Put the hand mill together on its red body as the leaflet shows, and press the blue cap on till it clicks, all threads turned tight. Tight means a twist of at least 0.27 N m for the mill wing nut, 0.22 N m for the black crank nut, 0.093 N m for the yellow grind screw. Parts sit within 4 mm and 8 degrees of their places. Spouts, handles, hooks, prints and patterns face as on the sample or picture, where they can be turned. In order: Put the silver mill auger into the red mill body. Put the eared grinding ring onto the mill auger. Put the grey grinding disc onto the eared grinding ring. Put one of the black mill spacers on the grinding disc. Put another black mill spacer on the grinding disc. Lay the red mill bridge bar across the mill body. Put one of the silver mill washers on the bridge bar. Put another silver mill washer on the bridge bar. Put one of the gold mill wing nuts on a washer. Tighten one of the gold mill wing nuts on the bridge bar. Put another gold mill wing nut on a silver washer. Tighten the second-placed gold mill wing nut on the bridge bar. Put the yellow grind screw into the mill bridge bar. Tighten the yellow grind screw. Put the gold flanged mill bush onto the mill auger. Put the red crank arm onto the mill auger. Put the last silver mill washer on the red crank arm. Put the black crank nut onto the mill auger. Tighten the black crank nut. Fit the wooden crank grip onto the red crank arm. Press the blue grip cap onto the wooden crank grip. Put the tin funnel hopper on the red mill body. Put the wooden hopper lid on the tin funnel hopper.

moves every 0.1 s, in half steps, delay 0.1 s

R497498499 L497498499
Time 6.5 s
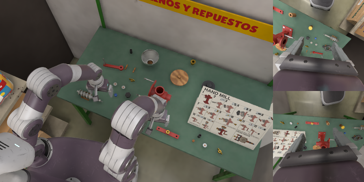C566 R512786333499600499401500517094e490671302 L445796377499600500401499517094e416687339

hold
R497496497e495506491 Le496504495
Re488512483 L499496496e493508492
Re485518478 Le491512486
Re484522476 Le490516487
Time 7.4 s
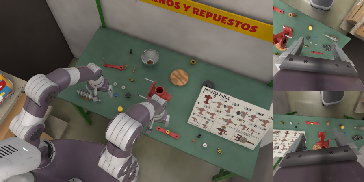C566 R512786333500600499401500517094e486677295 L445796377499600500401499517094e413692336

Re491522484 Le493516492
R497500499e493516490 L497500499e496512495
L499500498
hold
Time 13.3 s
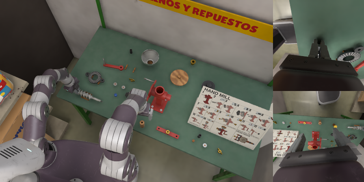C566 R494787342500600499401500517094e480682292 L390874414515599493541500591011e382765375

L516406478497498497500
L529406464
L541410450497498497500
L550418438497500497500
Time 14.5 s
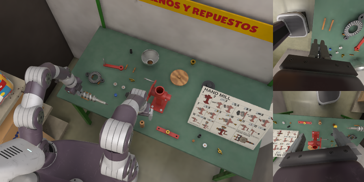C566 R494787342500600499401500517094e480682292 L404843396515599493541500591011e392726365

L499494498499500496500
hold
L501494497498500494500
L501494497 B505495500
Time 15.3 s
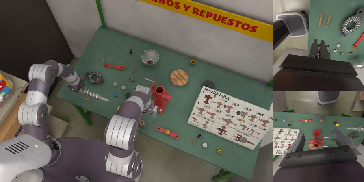C566 R501786346501600500401501517094e486682297 L411842401517598493541499591011e397726369

B543455500
B543454500
B541456501
B538460501
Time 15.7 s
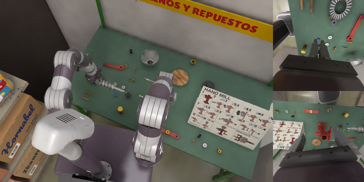C566 R524787362500600499401500517094e507682310 L434843417516598492541500591011e418726383

B532467500
B523476500
B513486500
hold
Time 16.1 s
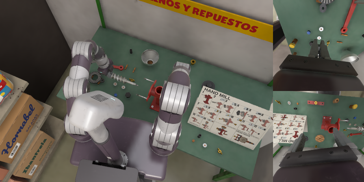C566 R539787372500600499401500517094e523682321 L449843426516598492541500591011e434726394

hold
hold
hold
hold
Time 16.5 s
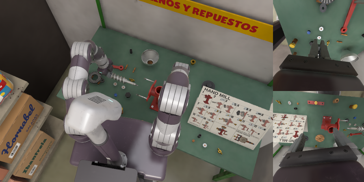C566 R538786370500600500401500517094e524682322 L448842425517598493541500591011e435726394

hold
R501498497
hold
hold
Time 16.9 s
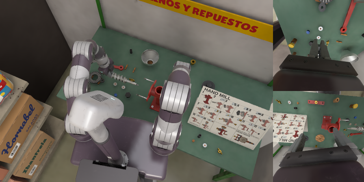C566 R539787371500600499401500517094e525682322 L449843426516598493541500591011e436726395

hold
L511496495499498496500
L524496488499494496500
L542494481499496498500
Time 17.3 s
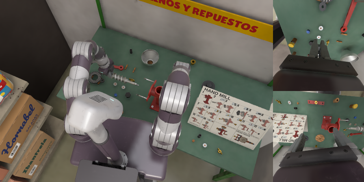C566 R539787371500600499401500517094e525682322 L450843425517598493540500592011e436726395

L553494475
L554494473497504499500
L547494477497506497500
L527494485
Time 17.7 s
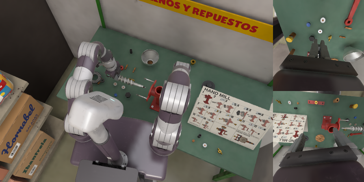C566 R539787371500600499401500517094e525682322 L460843421515599493540500592011e443725393

L508494493
hold
hold
L529494487
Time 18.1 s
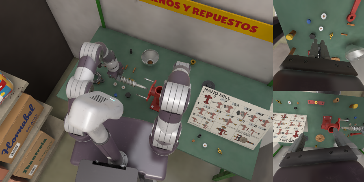C566 R539787371500600499401500517094e525682322 L462843420516598492541501591011e445725392

L559494473499500498500
L579492463
L582492462
L571492467
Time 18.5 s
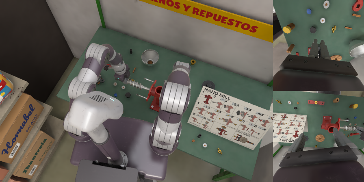C566 R539787371500600499401500517094e525682322 L474843415515599493541500591011e452724389

L553492475
L529492487
hold
hold
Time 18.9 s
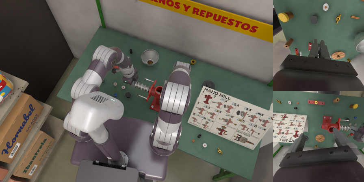C566 R539787371500600499401500517094e525682322 L484842410515599492541501591011e460724386

L497496499499500498500
hold
hold
L501492497
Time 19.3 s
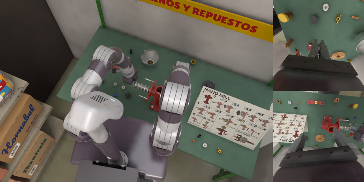C566 R539787371500600499401500517094e525682322 L484843410515599493541501591011e460724386

L505494496
L507494496
L509494495
L509494495
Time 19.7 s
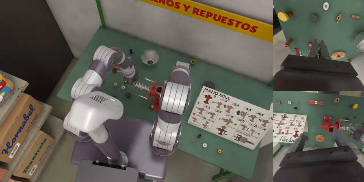C566 R539787371500600499401500517094e525682322 L485842410515599493541501591011e460724385

L510494493
L510494493
L509494495
L509494495
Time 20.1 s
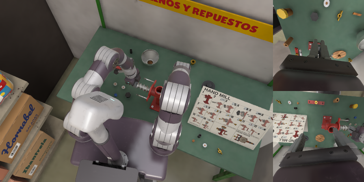C566 R539787371500600499401500517094e525682322 L487843409515599493541501591011e462724385

hold
hold
hold
L520494490
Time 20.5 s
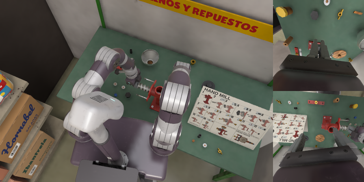C566 R539787371500600499401500517094e525682322 L488843409515599493541501591011e463724384

L542494479
L555494474
L555492474
L551494476
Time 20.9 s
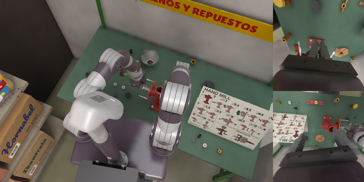C566 R539787371500600499401500517094e525682322 L496843405515599493541500591011e467725382

L543494478
L527494487
L513492494
hold
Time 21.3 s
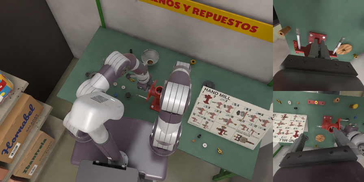C566 R539787371500600499401500517094e525682322 L504843401515599493541501591011e473726379

L499498498502500499515
hold
L497498497499500498500
L497498499
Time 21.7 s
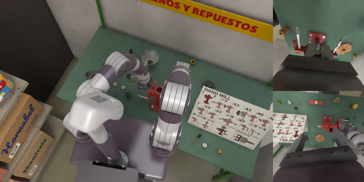C566 R539787371500600499401500517094e525682322 L504842401514599494541500591026e473726378

hold
hold
hold
hold
hold
